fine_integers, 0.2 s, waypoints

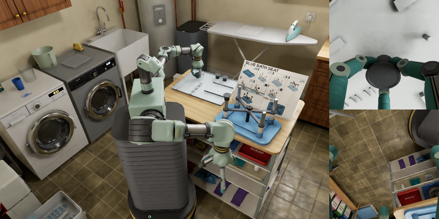R 334 -455 1112, 0 0 -100, 0 100 0, 142, tips 0 -82 147, 71 41 147, -71 41 147. L 360 690 885, 0 0 -100, 65 76 0, 23, tips 0 19 144, 17 -11 145, -17 -10 145. Base. Camera 188 -1056 1952, -6 78 -63, 100 1 -9
33411,-45471,111237,-11,-31390,-10,14210,0,-8182,14668,7070,4081,14674,-7071,4081,14674,35967,69016,88521,10876,29453,65,2314,0,1877,14416,1652,-1097,14517,-1738,-1013,14550,0,0,0

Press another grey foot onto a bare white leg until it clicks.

33404,-45491,111234,-10,-31391,-37,14210,0,-8180,14669,7068,4079,14675,-7068,4079,14675,37118,66990,91714,10878,29459,61,4231,0,-2098,11242,-2883,1686,9180,2819,1679,9158,-5,-11,-2
